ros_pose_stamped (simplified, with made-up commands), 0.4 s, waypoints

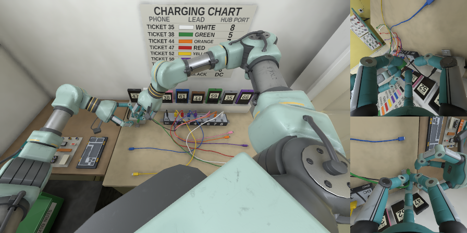R 489 -124 146, 26 44 -86, 85 32 42, 1, tips 0 -7 146, 7 5 147, -8 5 147. L 507 -89 116, -44 -66 -61, 34 51 -79, 28, tips 0 22 133, 19 -11 133, -19 -11 133. Base. Head -33 50. Camera 92 -44 597, 54 -35 -77, -54 -84 0
right_pose: {position: {x: 0.4886, y: -0.1238, z: 0.1459}, orientation: {x: -0.521, y: -0.811, z: -0.265, w: 0.009}}
right_gripper: {position: 0.0008}
right_thumb: {thumb_x: 0.0000, thumb_y: -0.0069, thumb_z: 0.1463}
right_index: {index_x: 0.0069, index_y: 0.0053, index_z: 0.1466}
right_middle: {middle_x: -0.0082, middle_y: 0.0051, middle_z: 0.1466}
left_pose: {position: {x: 0.5070, y: -0.0894, z: 0.1160}, orientation: {x: -0.260, y: -0.860, z: 0.421, w: 0.126}}
left_gripper: {position: 0.0280}
left_thumb: {thumb_x: 0.0000, thumb_y: 0.0221, thumb_z: 0.1328}
left_index: {index_x: 0.0192, index_y: -0.0106, index_z: 0.1328}
left_middle: {middle_x: -0.0191, middle_y: -0.0110, middle_z: 0.1330}
base: {forward: 0.0000, left: 0.0000, turn_left: 0.000}
head: {pan: -0.575, tilt: 0.873}

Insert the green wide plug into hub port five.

right_pose: {position: {x: 0.4680, y: -0.1946, z: 0.1620}, orientation: {x: -0.692, y: -0.694, z: -0.198, w: -0.012}}
right_gripper: {position: 0.0000}
right_thumb: {thumb_x: 0.0000, thumb_y: 0.0025, thumb_z: 0.1409}
right_index: {index_x: -0.0052, index_y: -0.0029, index_z: 0.1385}
right_middle: {middle_x: 0.0047, middle_y: -0.0025, middle_z: 0.1385}
left_pose: {position: {x: 0.5075, y: -0.0667, z: 0.1155}, orientation: {x: -0.264, y: -0.872, z: 0.396, w: 0.119}}
left_gripper: {position: 0.0275}
left_thumb: {thumb_x: 0.0000, thumb_y: 0.0221, thumb_z: 0.1329}
left_index: {index_x: 0.0186, index_y: -0.0101, index_z: 0.1326}
left_middle: {middle_x: -0.0192, middle_y: -0.0105, middle_z: 0.1326}
head: {pan: -0.574, tilt: 0.873}
